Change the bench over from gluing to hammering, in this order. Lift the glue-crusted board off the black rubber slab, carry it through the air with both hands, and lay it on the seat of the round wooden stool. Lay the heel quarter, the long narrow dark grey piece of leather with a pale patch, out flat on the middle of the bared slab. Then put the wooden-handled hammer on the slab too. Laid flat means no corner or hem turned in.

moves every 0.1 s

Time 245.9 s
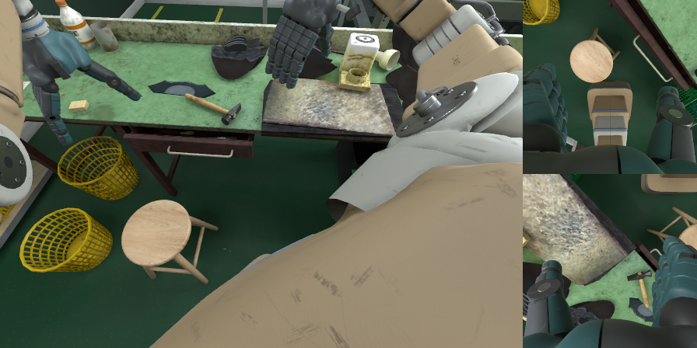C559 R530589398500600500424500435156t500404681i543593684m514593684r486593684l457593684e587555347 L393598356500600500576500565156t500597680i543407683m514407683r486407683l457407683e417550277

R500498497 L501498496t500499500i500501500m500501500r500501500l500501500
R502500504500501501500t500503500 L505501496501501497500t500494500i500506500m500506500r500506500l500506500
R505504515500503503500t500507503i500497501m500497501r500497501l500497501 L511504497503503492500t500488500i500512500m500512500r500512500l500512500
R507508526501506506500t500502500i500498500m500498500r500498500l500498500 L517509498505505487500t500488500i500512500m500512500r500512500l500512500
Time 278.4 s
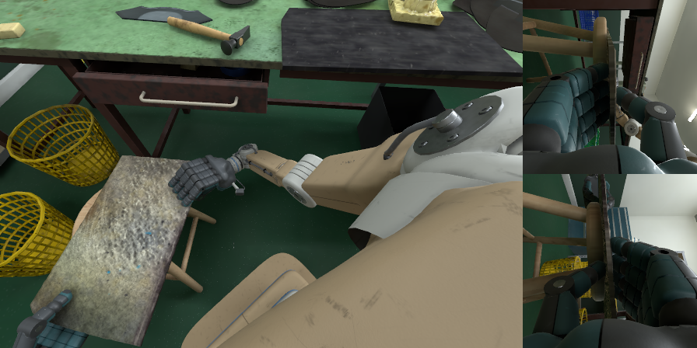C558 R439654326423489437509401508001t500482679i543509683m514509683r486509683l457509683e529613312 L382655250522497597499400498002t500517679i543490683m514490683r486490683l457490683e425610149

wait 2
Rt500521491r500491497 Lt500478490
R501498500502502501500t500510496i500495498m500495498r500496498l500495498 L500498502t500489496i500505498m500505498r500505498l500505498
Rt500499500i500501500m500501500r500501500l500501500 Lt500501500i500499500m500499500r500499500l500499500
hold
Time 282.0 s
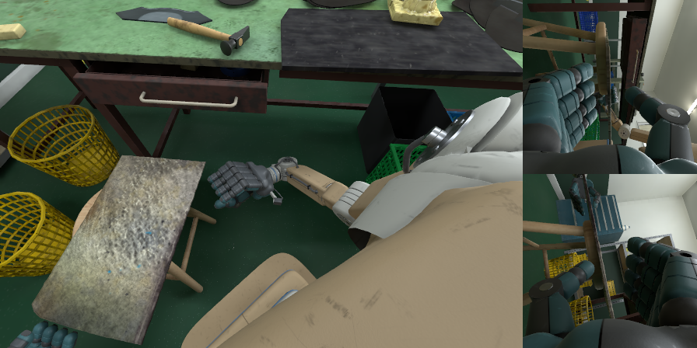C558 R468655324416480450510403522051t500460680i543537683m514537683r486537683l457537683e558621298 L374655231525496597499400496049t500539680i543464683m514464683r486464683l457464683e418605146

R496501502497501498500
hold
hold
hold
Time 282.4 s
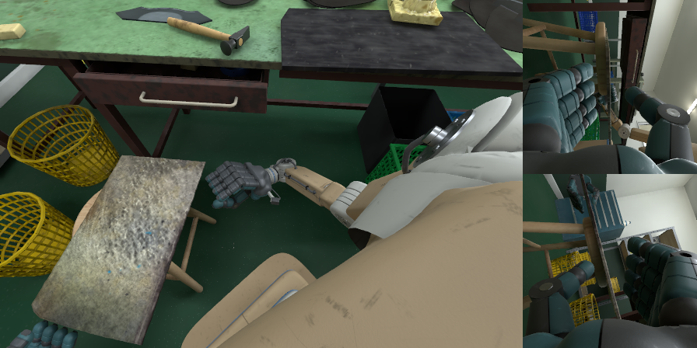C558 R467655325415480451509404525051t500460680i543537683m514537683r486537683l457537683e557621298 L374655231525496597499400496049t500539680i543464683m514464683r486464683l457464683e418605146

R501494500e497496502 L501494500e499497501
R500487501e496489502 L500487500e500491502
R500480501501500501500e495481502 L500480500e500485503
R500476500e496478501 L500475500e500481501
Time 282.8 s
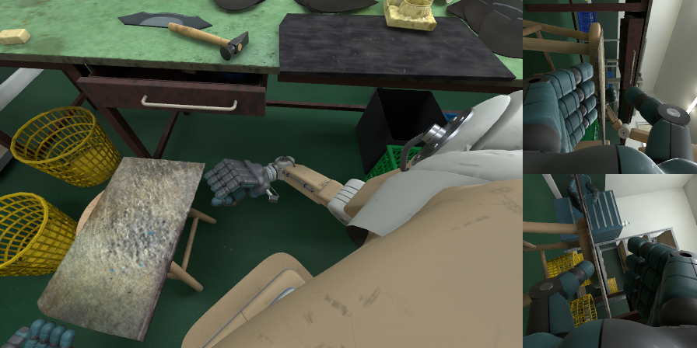C558 R466654326415479451510403524051t500460680i543537683m514537683r486537683l457537683e556622300 L372654233524496597500400496049t500539680i543464683m514464683r486464683l457464683e417607147

R500471499e500478499 L501471501e501479498
R501474499e499478499 L501473501e501480500
R501478500e496477502 L501477500500500501500e500482503
R501480500e494477503 L501480499e500483504
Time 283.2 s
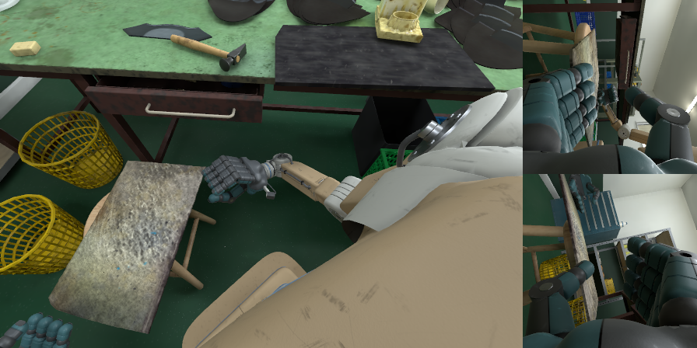C558 R463653329415480451509403524051t500460680i543537683m514537683r486537683l457537683e554622302 L370653236525496597500400496049t500539680i543464683m514464683r486464683l457464683e416607149

R500479500e495477502 L501479500e500482504
R500479500e495477502 L501478500e500482504
R501478499e496478502 L502478500e500482503
R501477499e496478501 L502478500e500481503
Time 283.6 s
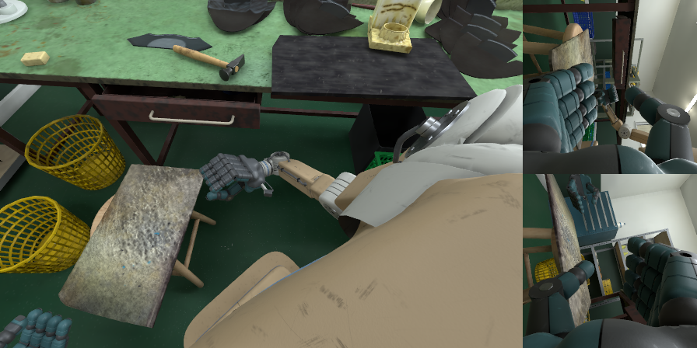C558 R461653331415479451509403524051t500460680i543537683m514537683r486537683l457537683e551621304 L368653238524496597500400496049t500539680i543464683m514464683r486464683l457464683e415608151

R501479499e495477502 L501479499e500482504
R501480500e494477503 L501479499e499482505
R501482500e493477504 L501481500e499482506
R501486499e490476506 L501485500e498484509
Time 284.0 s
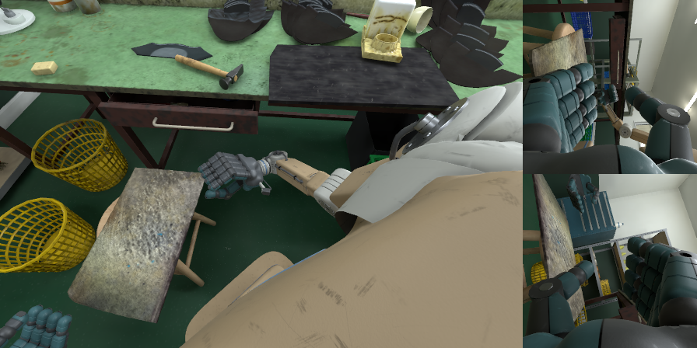C558 R460655333415479451509403524051t500460680i543537683m514537683r486537683l457537683e548620306 L367654240524496597500400496049t500539680i543464683m514464683r486464683l457464683e413607154

R501492499499500500500e492484505 L501492499499500499500e498490508
R501497499
L501498500500500500500
L501496501
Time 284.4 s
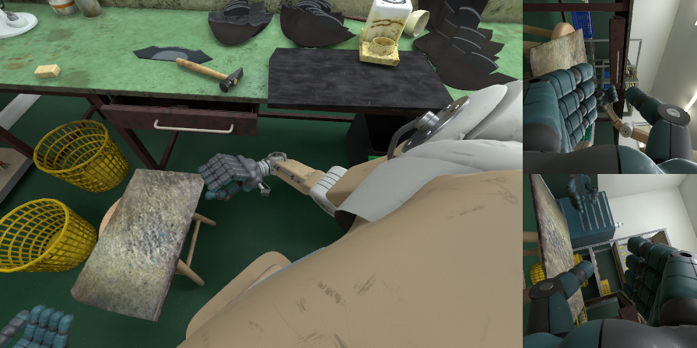C558 R459656333415479451509404525051t500460680i543537683m514537683r486537683l457537683e546619308 L366656240524497597499400497049t500539680i543464683m514464683r486464683l457464683e413608156

hold
hold
R501495497503500500500
R501490493506501500500
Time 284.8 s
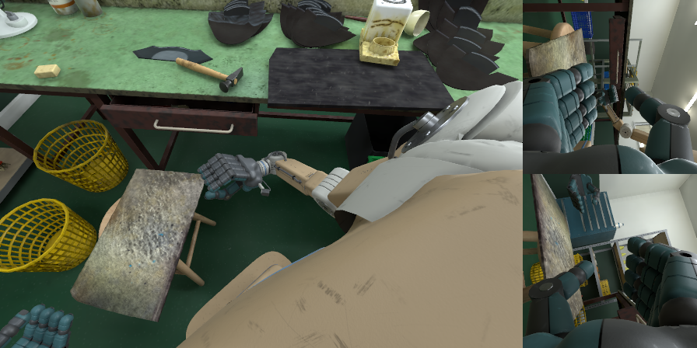C558 R459655332415481451509403522051t500460680i543537683m514537683r486537683l457537683e547619307 L367656240524497597499400497049t500539680i543464683m514464683r486464683l457464683e413608156

R500482489510502501500
R500473486514503501500
R498462488518503501500
R495454492522503500500 L501498500
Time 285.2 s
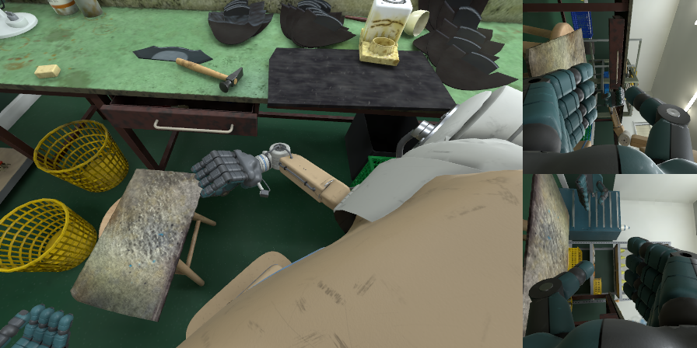C558 R458643327413493451509400498051t500460680i543537683m514537683r486537683l457537683e560622297 L366656240524497597499400497049t500539680i543464683m514464683r486464683l457464683e413608156

R491447500526502499500
R486443512532500497500
R482444525535497495500
R480451537535495492500
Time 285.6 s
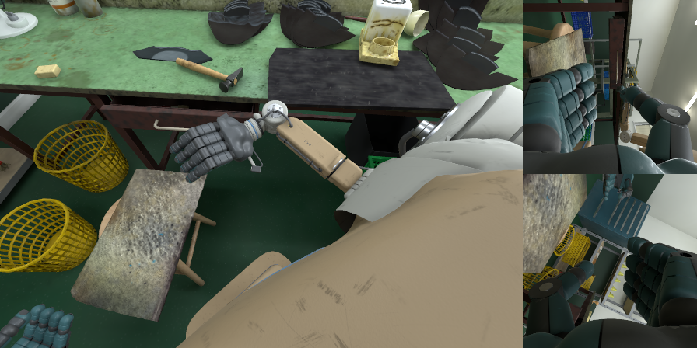C558 R451621334415524453503413451051t500460680i543537683m514537683r486537683l457537683e566618305 L366656240524497597499400497049t500539680i543464683m514464683r486464683l457464683e413608156

R482459546533494490500
R486464551529494489500
R490468554525496488500
R493470555522498487500
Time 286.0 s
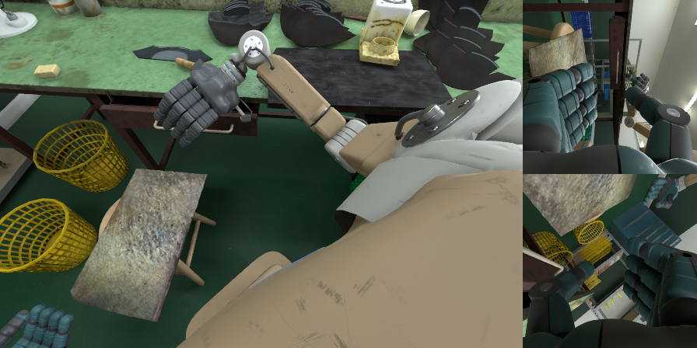C558 R445607357426556463495441419051t500460680i543537683m514537683r486537683l457537683e555604331 L367656240524497597499400497049t500539680i543464683m514464683r486464683l457464683e413608156

R497471555519499486500
R500471556516501485500
R503473557514502484500
R506476557512504482500
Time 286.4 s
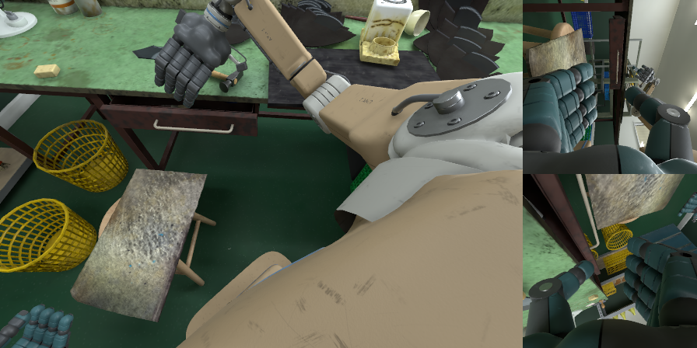C558 R446595383442579480483464408051t500460680i543537683m514537683r486537683l457537683e540586347 L367656240524497597499400497049t500539680i543464683m514464683r486464683l457464683e413608155

R507480557509507481500
R509487558507509478500
R512498555506510475500
R516510546505511473500
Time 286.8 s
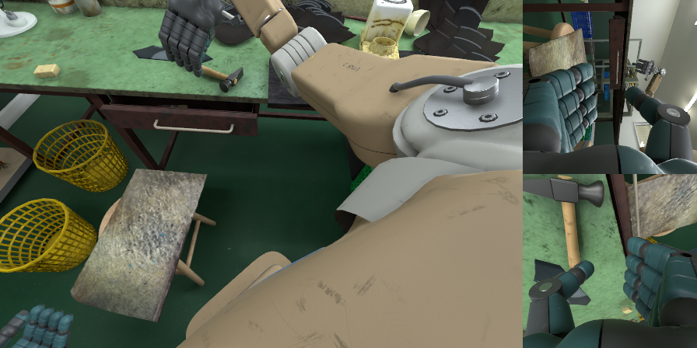C558 R450591406465593492465479409051t500460680i543537683m514537683r486537683l457537683e521566354 L367656240524497597499400497049t500539680i543464683m514464683r486464683l457464683e413608155

R518518534505510474500
R519520521505507477500
R516517511504504483500
R509510503503502491500
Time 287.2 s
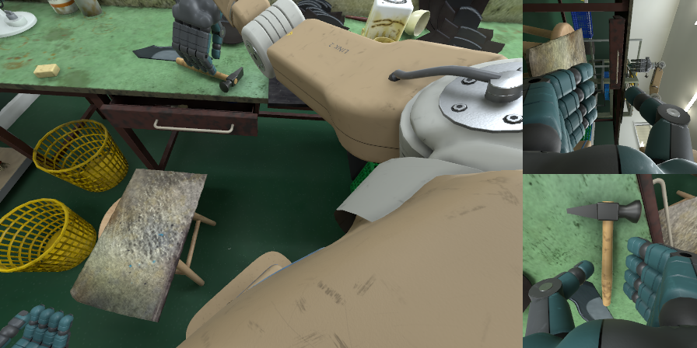C558 R458598418497600499451498413051t500460680i543537683m514537683r486537683l457537683e507554352 L367656240524497597499400497049t500539680i543464683m514464683r486464683l457464683e414608155

hold
R502502497
hold
hold
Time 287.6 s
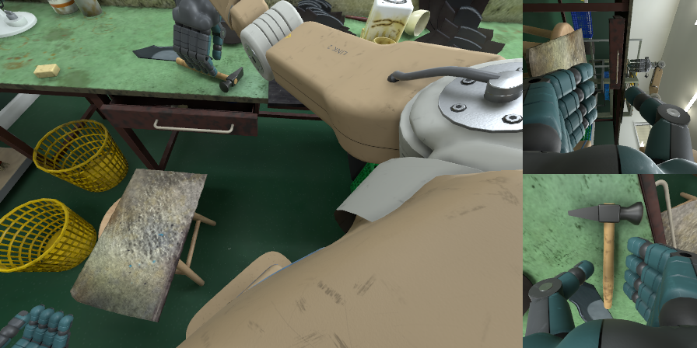C558 R458599417499600501450500413051t500460680i543537683m514537683r486537683l457537683e506555352 L367656240524497597499400497049t500539680i543464683m514464683r486464683l457464683e414608155

hold
R502500498
hold
R502500498
hold
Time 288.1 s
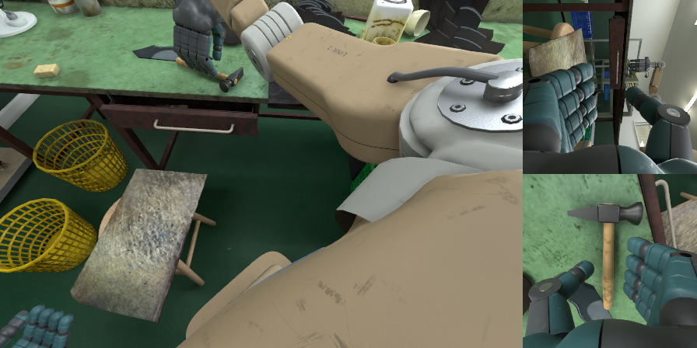C558 R458599417499600501450500413051t500460680i543537683m514537683r486537683l457537683e507556352 L367656240524497597499400497049t500539680i543464683m514464683r486464683l457464683e413608155

hold
R506500497
R509502495500500501500
R509507495
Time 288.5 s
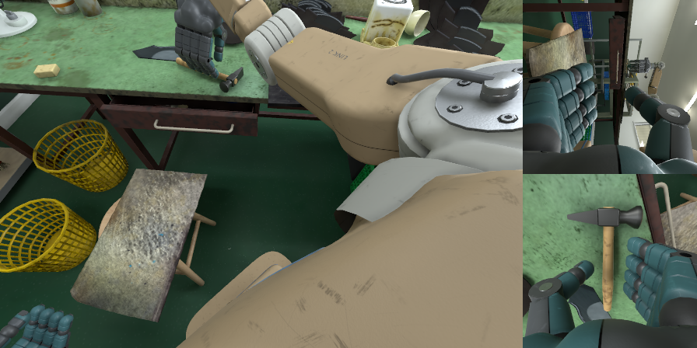C558 R459600416499600501450500413051t500460680i543537683m514537683r486537683l457537683e509559352 L367656240524497597499400497049t500539680i543464683m514464683r486464683l457464683e414608155

R507512496
R504515497
R502514499
R501511499
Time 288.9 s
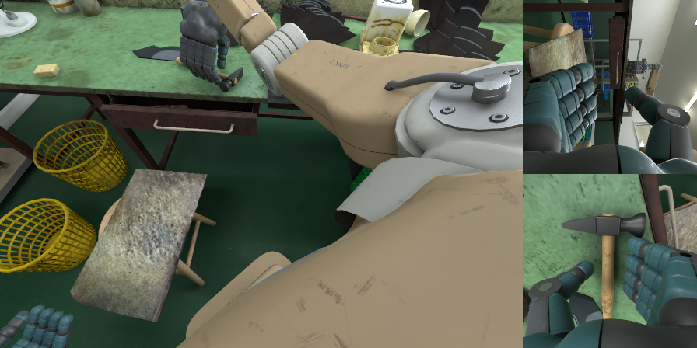C558 R461606415498600501450500413051t500460680i543537683m514537683r486537683l457537683e511563351 L367656240524497597499400497049t500539680i543464683m514464683r486464683l457464683e413608155

R502508499
R502504499
hold
hold
Rt500502500i500498500m500498500r500498500l500498500
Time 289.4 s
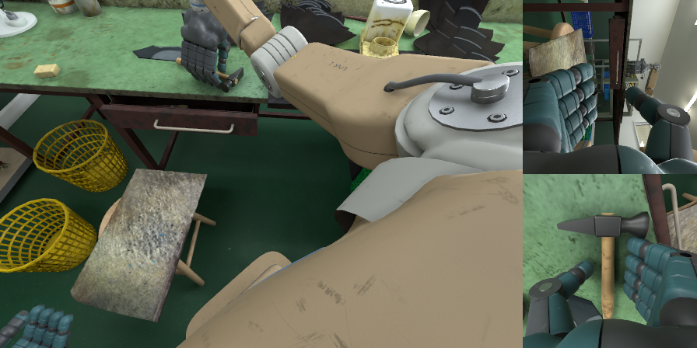C558 R461609416498600501450500413051t500460680i543537683m514537683r486537683l457537683e511564351 L367656240524497597499400497049t500539680i543464683m514464683r486464683l457464683e413608155

Rt500504500i500496500m500496500r500496500l500496500
Rm500496500r500496500l500496500
Rt500504500i500496500m500496500r500496500l500496500
Rt500504500i500496500m500496500r500496500l500496500
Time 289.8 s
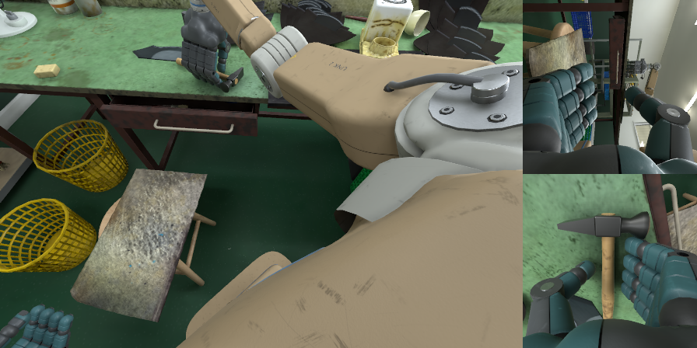C558 R461609416498600501450500413044t500463680i543533683m514533683r486533683l457533683e511564351 L367656240524497597499400497049t500539680i543464683m514464683r486464683l457464683e413608155

Rt500504500i500496500m500496500r500496500l500496500
Rt500504500i500496500m500496500r500496500l500496500
Rt500504500i500496500m500496500r500496500l500496500
Rt500504500i500496500m500496500r500496500l500496500
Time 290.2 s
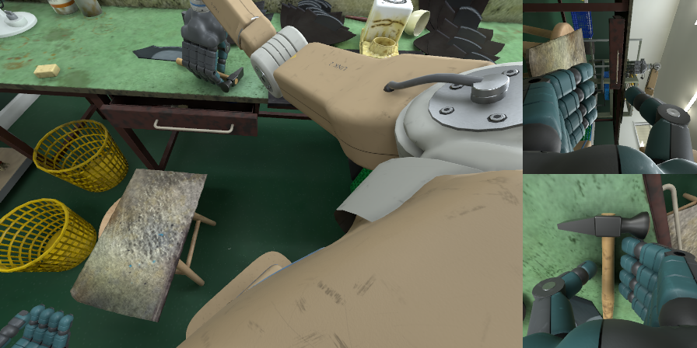C558 R461609416498600501450500413036t500466680i543528683m514528683r486528683l457528683e511564351 L367656240524497597499400497049t500539680i543464683m514464683r486464683l457464683e413608155

Rt500504500i500496500m500496500r500496500l500496500
Rt500504500i500496500m500496500r500496500l500496500
Rt500504500i500496500m500496500r500496500l500496500
Rt500504500i500496500m500496500r500496500l500496500
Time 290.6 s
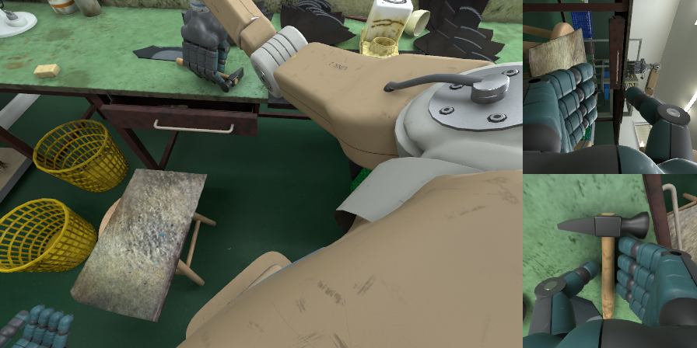C558 R461609416498600501450500413028t500469680i543523683m514523683r486523683l457523683e511564351 L367656240524497597499400497049t500539680i543464683m514464683r486464683l457464683e413608155

Rt500504500i500496500m500496500r500496500l500496500
Rt500504500i500496500m500496500r500496500l500496500
Rt500504500i500496500m500496500r500496500l500496500
Rt500504500i500496500m500496500r500496500l500496500
Rt500504500i500496500m500496500r500496500l500496500
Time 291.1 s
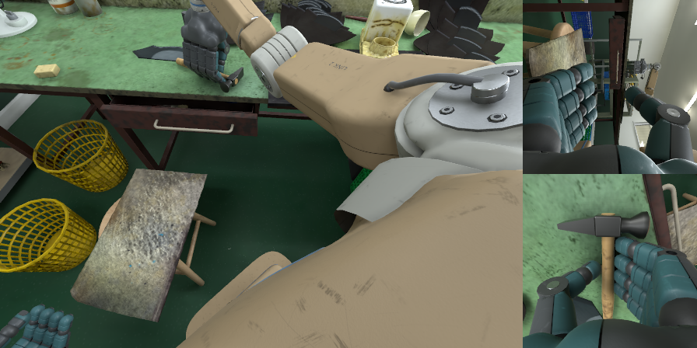C558 R461609416498600501450500413019t500473680i543518683m514518683r486518683l457518683e511564351 L367656240524497597499400497049t500539680i543464683m514464683r486464683l457464683e413608155

Rt500499500i500496500m500500501r500501500l500500501
R502500499t500504499i500499500m500499500r500499500l500499500
Rt500514495i500496498m500496498r500496498l500496498
Rt500524490i500491496m500491496r500491496l500491496
Rt500525489i500490496m500490496r500490496l500490496
Rt500524490
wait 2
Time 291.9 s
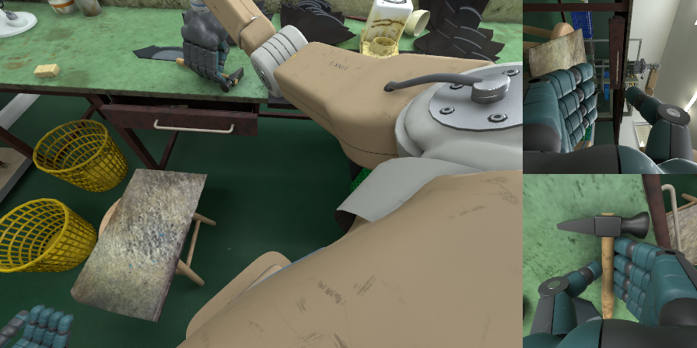C558 R461609415498600500450499413016t500475679i543517683m514517683r486517683l457517683e511564351 L367656240524497597499400497049t500539680i543464683m514464683r486464683l457464683e413608155

R502492499
R503486500501501501500
R505483502501505501500
R509485504500509500500
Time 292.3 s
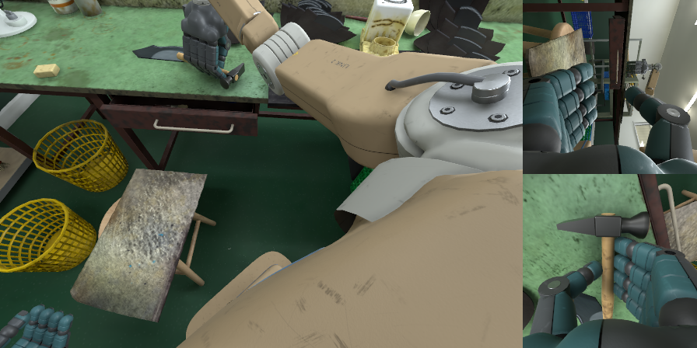C558 R462605416498600501447499415016t500475679i543517683m514517683r486517683l457517683e512563352 L367656239524497597499400497049t500539680i543464683m514464683r486464683l457464683e414608155

R512491507500513500500
R515495509500515500500
R517497509500516500500
R516497509500517500500
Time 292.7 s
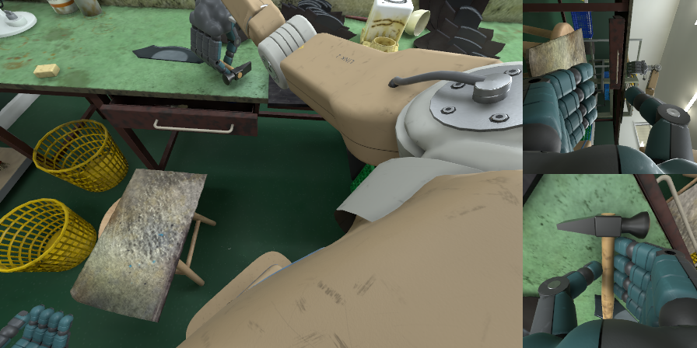C558 R468603420498600501428499431016t500475679i543517683m514517683r486517683l457517683e514561353 L367656239524497597499400497049t500539680i543464683m514464683r486464683l457464683e413608155

R516498509500517500500
R516497509501517500500
R516497508501517500500
R517497509500516500500
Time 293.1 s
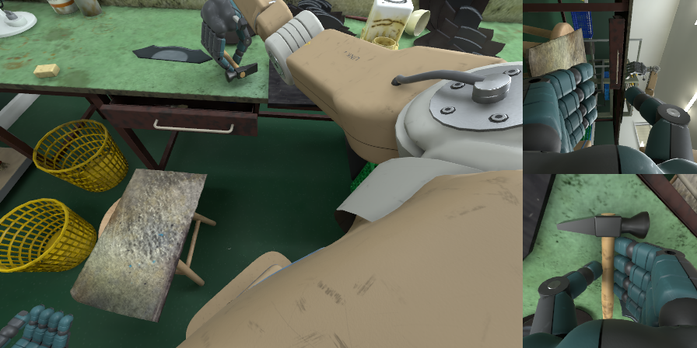C558 R475603425499600502412500452016t500475679i543517683m514517683r486517683l457517683e517560355 L367656239524497597499400497049t500539680i543464683m514464683r486464683l457464683e413608155

R517497509500516500500
R516497509501517500500
R516498508501517500500
R516498508500516500500
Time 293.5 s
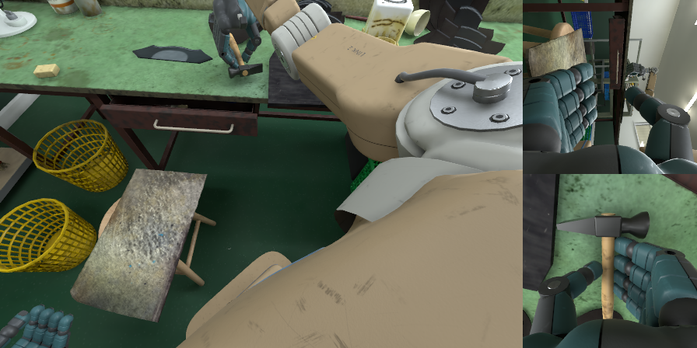C558 R481603429499600503404500473016t500475679i543517683m514517683r486517683l457517683e520557356 L367656239524497597499400497049t500539680i543464683m514464683r486464683l457464683e413608155

R515497508500516500500
R514497508501515500500
R512500505501512500500
R509504503500509500500
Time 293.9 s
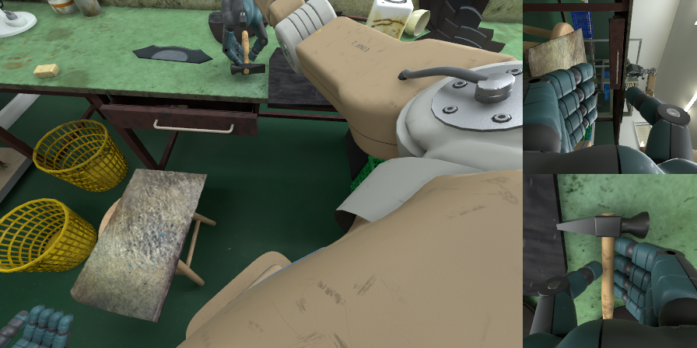C558 R486604433500600503400500496015t500475679i543517683m514517683r486517683l457517683e522555357 L367656239524497597499400497049t500539680i543464683m514464683r486464683l457464683e413608155

R506507501500505500500
R503507499
R502504498
hold
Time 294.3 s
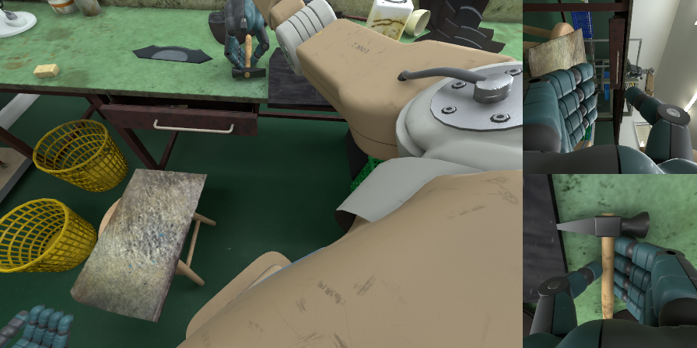C558 R487608433500600503400500499016t500475679i543517683m514517683r486517683l457517683e522556357 L367656239524497597499400497049t500539680i543464683m514464683r486464683l457464683e413608155

hold
hold
hold
R501498497500501501500
R501497497
